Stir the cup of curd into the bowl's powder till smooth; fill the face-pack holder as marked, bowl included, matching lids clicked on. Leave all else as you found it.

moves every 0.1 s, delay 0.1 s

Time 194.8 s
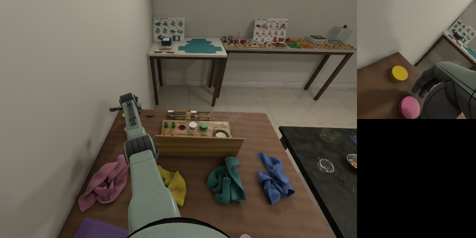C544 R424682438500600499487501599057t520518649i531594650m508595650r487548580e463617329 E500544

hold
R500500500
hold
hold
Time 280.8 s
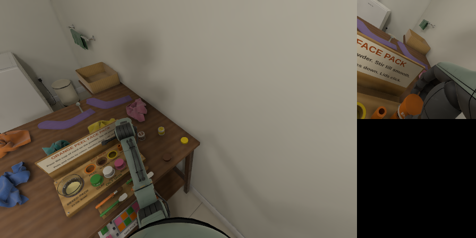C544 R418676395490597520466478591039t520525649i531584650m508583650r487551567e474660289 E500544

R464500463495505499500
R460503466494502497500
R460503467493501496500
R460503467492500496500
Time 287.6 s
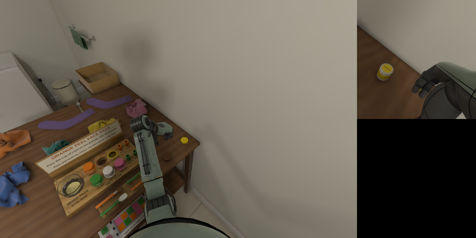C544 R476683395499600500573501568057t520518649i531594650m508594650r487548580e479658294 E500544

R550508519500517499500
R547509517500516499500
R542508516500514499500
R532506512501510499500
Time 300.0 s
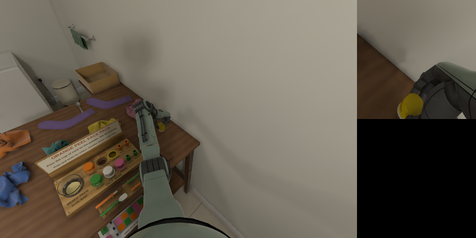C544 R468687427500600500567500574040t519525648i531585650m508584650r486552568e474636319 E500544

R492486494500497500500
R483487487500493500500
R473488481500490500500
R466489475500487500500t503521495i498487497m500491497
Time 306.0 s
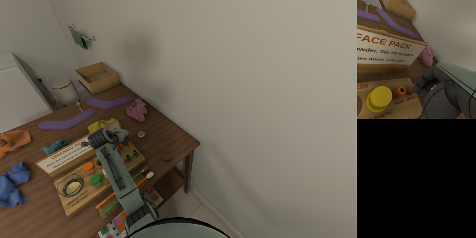C544 R420682380499600501510500599057t519518649i531594650m508594650r487549580e465659285 E500544

R552498497499516499500
R552500497500515499500
R552502496500515499500
R552503497499516499500
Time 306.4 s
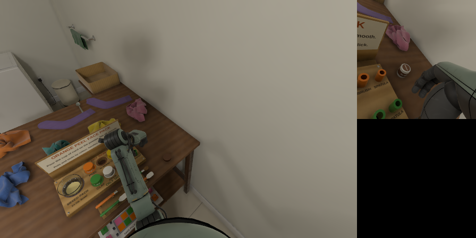C544 R443681378499600501533500594057t519518649i531594650m508594650r487549580e474663282 E500544

R551505497499516499500
R551508497500516499500
R549511497500515499500
R545512497500513499500
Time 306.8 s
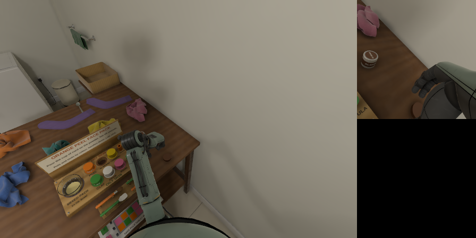C544 R465684377499600500555500584057t519518649i531594650m508594650r487549580e481666278 E500544

R537511498500511499500
R525509499500508499500
R514506499500504499500
R505502500
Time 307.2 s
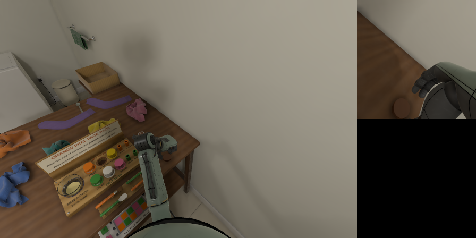C544 R479688376500600500567500575057t519518649i531594650m508594650r487549580e485667276 E500544

hold
hold
R500500500
R500504501
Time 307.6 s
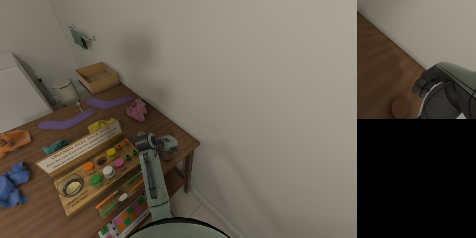C544 R480689376500600500567500575057t519518649i531594650m508594650r487549580e486667275 E500544

R500511504
R499519506
R499526507
R500525506
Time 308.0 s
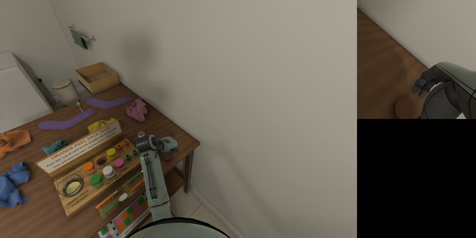C544 R480695378500600500567500575057t519518649i531594650m508594650r487549580e486668275 E500544

R500519503
R500512500
hold
hold
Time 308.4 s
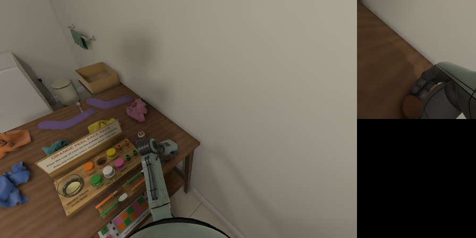C544 R480702379500600500567500575057t519518649i531594650m508594650r487549580e486668274 E500544

R500500500
hold
Rt500504500i499496500m500497500
Rt500505500i499494500m500495500
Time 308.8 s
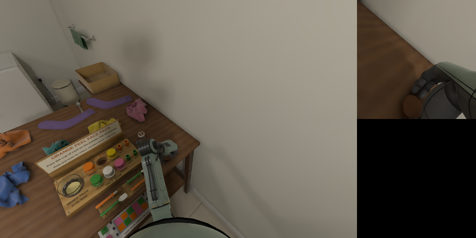C544 R480702379500600500567500575057t519518649i531593650m508594650r487549580e486668274 E500544

Rt500505500i500494500m500495500
Rt500504500i500494500m500495500
Rt500504500i500494500m500495500
Rt500499500i500498500m500495500
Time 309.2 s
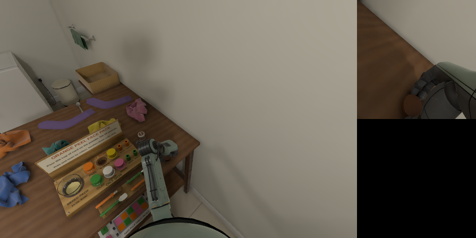C544 R480702379500600500567500575045t519523649i531587650m508588650r487549580e486668274 E500544

Rm500495500
Rm500495500
Rm500495500
Rt501511499i499494499m500497499r500500499
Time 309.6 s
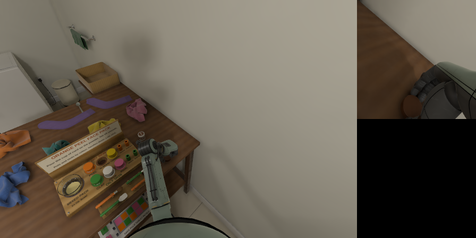C544 R480702379500600500567500575044t519521649i531585650m508583650r487549580e486668274 E500544

Rt501522496i499489497m500494497r500500496
Rt502530493i499486496m499490495
R500495500t502525494i499487497m499491496r500500496
R500486500t502518496i499490498m500493498r500500497
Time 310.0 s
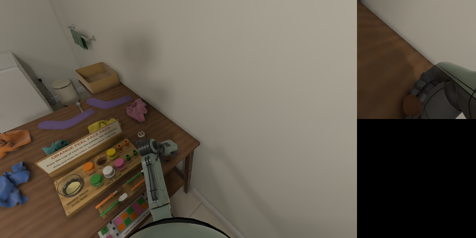C544 R480702379500600500567500575039t519524648i531584650m508582649r487549576e486668274 E500544

R499478501i498490498r500500497
R497475503r500500497
R492476507499498500500r500501497
R485480514499495500500
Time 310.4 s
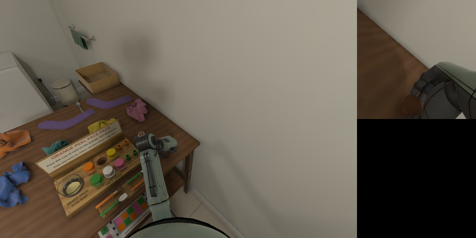C544 R479693380500600500566500575040t519524648i531584650m508582649r487549572e485667277 E500544

R477484522500493500500t502518497r500501497
R470485528500491500500
R466487532500490500500r499501497
R464490534500489500500t502521495i499488497m500492497
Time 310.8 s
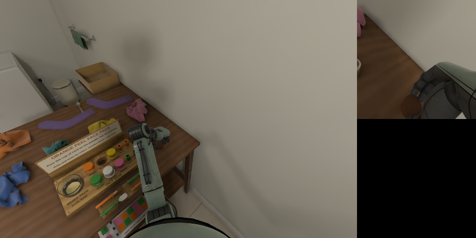C544 R468685390501600500557500582040t519524648i531584650m508582649r487550569e481662287 E500544

R463492534500489501500t502524495i498487497m499490497r500502499
R463492534501489501500t503526494i498485497
R465492533501489501500
R467492531501489501500i498485496m500490496
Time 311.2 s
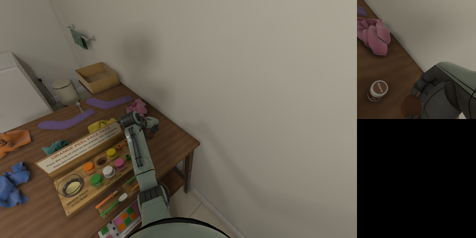C544 R451682406501600499542501591039t519524648i531584650m507582649r487552568e473653300 E500544

R473493525501491500500
R481494517501494501500
R490497510501497501500
R497499504
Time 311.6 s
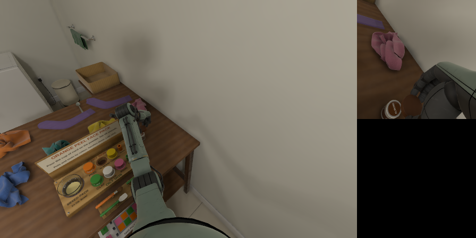C544 R441679415500600499531501595039t519524648i531584650m508581649r487552568e468645309 E500544

Rt502523495i498487497m500492498
Rt501518497i499490498m500494499
hold
R498505500
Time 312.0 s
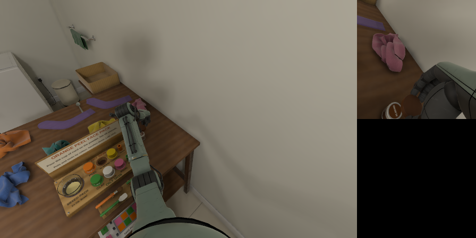C544 R441679416500600500531500595040t519524649i531584650m508582650r487552568e467644310 E500544

R495513501
R492522501
R491528502
R494527501t502520496i498489497m500493497
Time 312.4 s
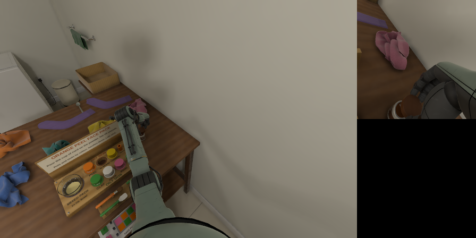C544 R438686416500600499531501595040t519524649i531584650m508582650r487552568e467644309 E500544

R498520501t503522495i498487497m500491497
R500512500t503521495i498488497m500492497
R500505500t502518497i498490498m500494498
hold
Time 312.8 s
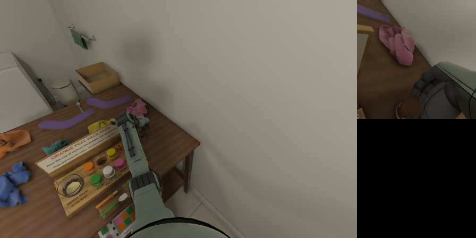C544 R437694417500600500531500595040t519524649i531584650m508582649r487552568e466644309 E500544

Rt502520496i499489498m500493498
Rt502523495i499487497m500492497
Rt501511498i499493499m500496499
Rt500499500i499500500m500500501
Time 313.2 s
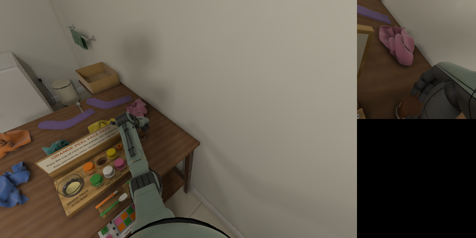C544 R437694417500600500531500595040t519524649i531584650m508582649r487552568e466644309 E500544

Ri499501500m500501500
Rt500499500i500501500
Ri500501500m500501499
Rt500499500i500501500m500501500
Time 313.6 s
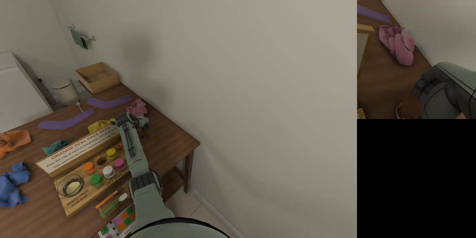C544 R437694417500600500531500595044t519522649i531586650m508583650r487552568e466644309 E500544

Rt500495500i500505500m500506500r500500501
Rt501492500i500509499m500512500r500498505
Rt501495500i500507499m500510500r500499506
Rt501500500m500505500r500499506
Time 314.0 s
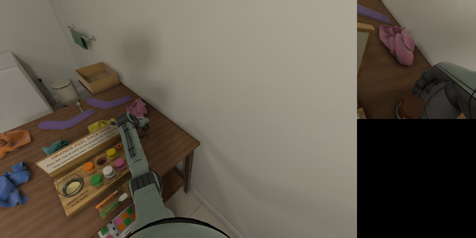C544 R437694417500600500531500595057t519516649i531593650m508592649r487551571e466644308 E500544

Rr500499506
Rt500502500r500498505
R500495500r500498504
R499488501m501500500
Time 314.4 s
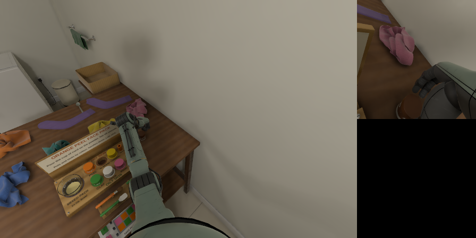C544 R437694417500600500531500595058t520517649i531595650m508595650r487549578e466644308 E500544

R498486497
R496490489r500500501
R494496482
R493500477
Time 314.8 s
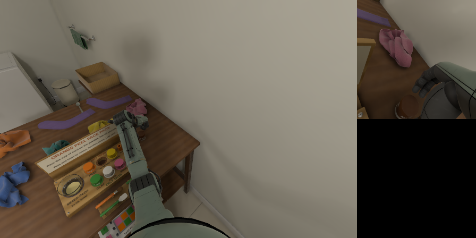C544 R435689414500600500531500595058t520518649i531595650m509595649r487548580e466645307 E500544

R494505481
R497511491
R499515498
R501518500
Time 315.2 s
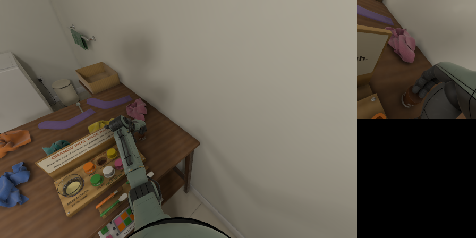C544 R433691408500600501531499595057t520518649i530594649m508594649r487548580e466650302 E500544

R501523499i500501501m500501501
R500527498m500502502
R500524498i501503502
R500516498m500504503
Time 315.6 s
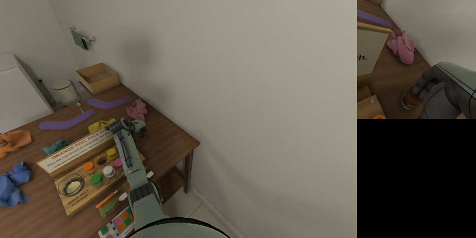C544 R433692410500600505532495595055t520518649i530592649m508592648r487548580e466651303 E500544

R500507498i501504502
R500496499i501504501m500504502
R502491505
R506491515i501501500
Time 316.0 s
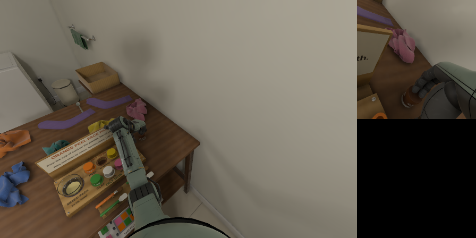C544 R433690408500600501531499595059t520518649i531595651m508596651r487548580e466650301 E500544

R508496519i500499499m500499499
R507500521i500498499m500498499
R505506517
R502513508
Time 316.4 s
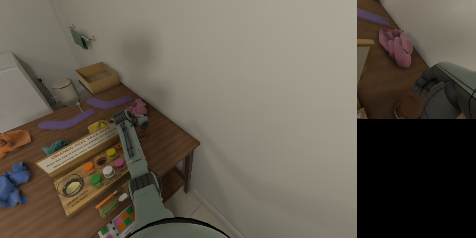C544 R436689416500600500531500595058t520518649i531594650m508595650r487548580e466645308 E500544

R501515502
R500512500
R500508499
hold
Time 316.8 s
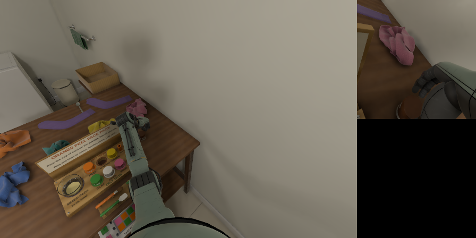C544 R436695417500600500531500595058t520518649i531594650m508595650r487548580e466644309 E500544

R500501500
hold
hold
Rt500503500i500497500m500496500
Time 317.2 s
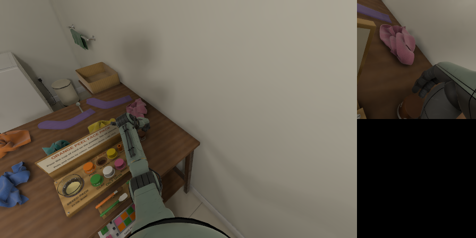C544 R437695417500600500531500595058t520518649i531594650m508595650r487548580e466644309 E500544

Rt500505500i500495500m500495500
Rm500495500
Rt500504500i500495500m500495500
Rt500504500i500495500m500495500
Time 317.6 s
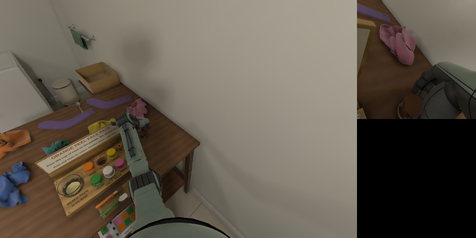C544 R437695417500600500531500595049t520522649i531589650m508589650r487548580e466644309 E500544

Rt500504500m500495500
Rt500499500i500495500m500495500
Rt500505499i499498500m500498499
Rt501516497i499494499m500494498r500500497
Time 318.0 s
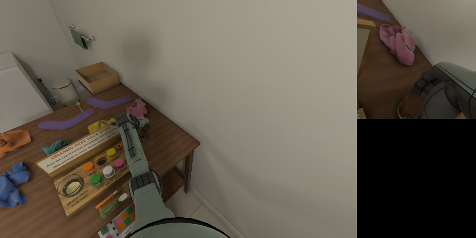C544 R437695417500600500531500595043t520522649i531585650m508584650r487548580e466644309 E500544

Rt502527494i498491497m500491496r500500496
R500498500t502527493i499488497m500489496
R500494500t502527494i499486497m500487496r500500496
R500489500
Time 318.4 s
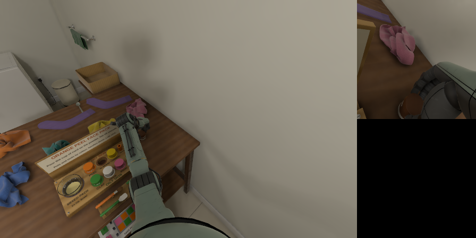C544 R437695417500600500531500595040t519526648i531585650m508585650r487548576e466644309 E500544

R500484500i498486497r500500497
R500483500t503526493r500501497
R500486500
R500491500r500501497
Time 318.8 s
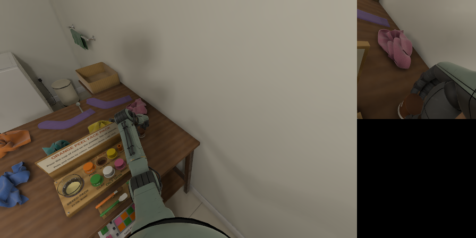C544 R436688417500600500531500595040t519526649i531585650m508585650r487549572e466644309 E500544

hold
Rr500501497
hold
hold
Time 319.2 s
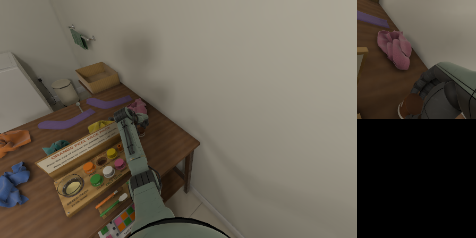C544 R436687417500600500531500595039t519526648i531585650m508585650r487550569e466643310 E500544

R499492498500499500500r500501499
R497483496500498500500
R490478489500496500500
R482475482500493500500
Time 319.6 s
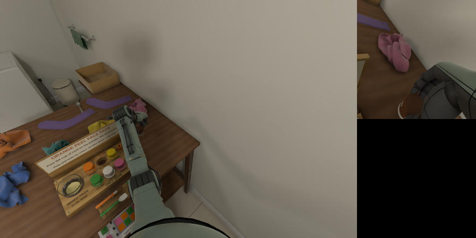C544 R435682416500600500529500596039t519526648i531585650m508585650r487551567e466643309 E500544

R476475475500490500500
R471476470500488500500
R468482466499486500500t504526494
R467487465499486500500
